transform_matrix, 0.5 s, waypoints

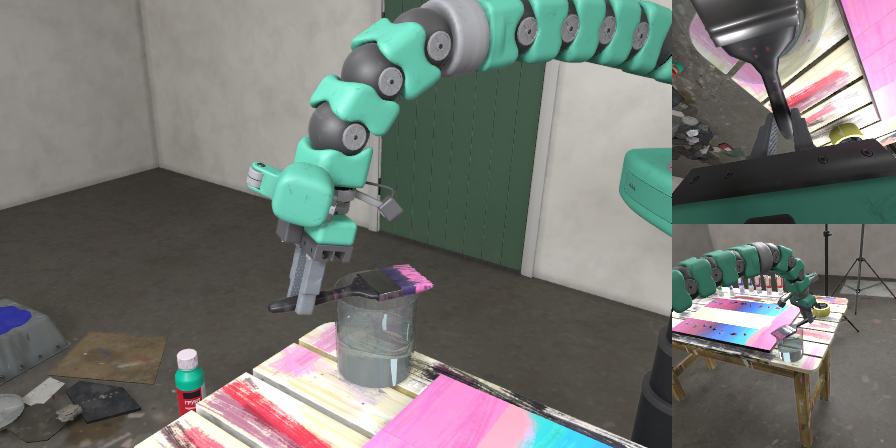R 784 274 880, 23 7 -97, -31 95 0, 20. Camera 808 943 1249, -9 -92 -37, -99 10 0
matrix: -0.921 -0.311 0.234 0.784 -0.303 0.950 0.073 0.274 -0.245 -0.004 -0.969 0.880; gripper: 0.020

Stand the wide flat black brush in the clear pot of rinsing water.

matrix: -0.883 -0.310 0.353 0.789 -0.296 0.951 0.094 0.276 -0.365 -0.022 -0.931 0.912; gripper: 0.000
